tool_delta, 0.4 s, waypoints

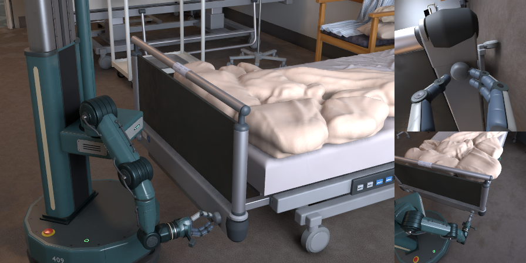R 40 1058 1617, 90 0 44, -7 99 13, 32, tips 0 -24 122, 10 23 123, -10 22 123. Camera 1391, 0 41 91, 100 0 0

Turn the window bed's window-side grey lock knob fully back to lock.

R499500504500499494515t500493500i500507500m500508501
